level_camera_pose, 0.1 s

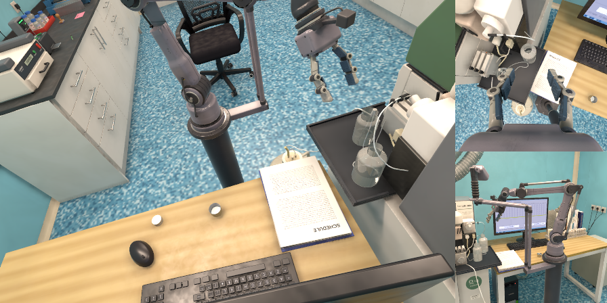R 174 385 472, 33 82 -46, -85 5 -52, 65. Camera 1506, -17 75 64, 98 22 0
R543596368533582454415505448065

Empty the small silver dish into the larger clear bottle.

R544605367541574447419503441059
